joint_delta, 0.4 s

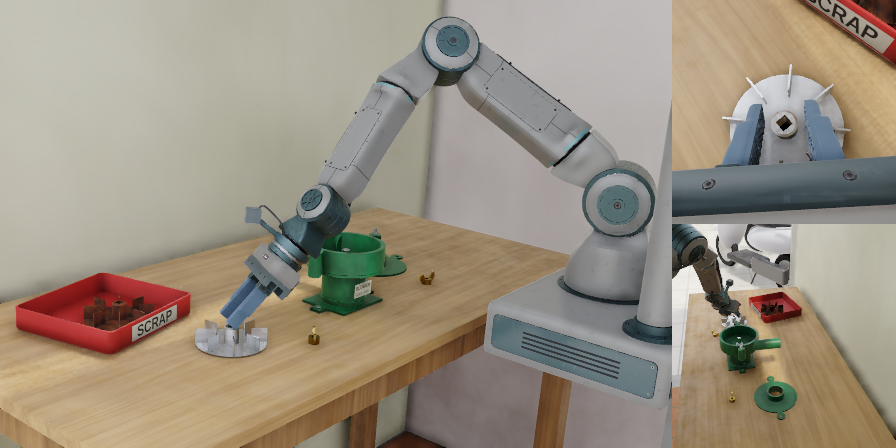R joints -19 51 36 106 43 -14 109, 480 486 49, 32 57 -75, 87 -50 -1, 33. Torso joints 486. Base. Camera -473 1437 574, 60 -76 -26, -77 -63 6

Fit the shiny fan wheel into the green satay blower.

R513538518497471472502500 B500500500
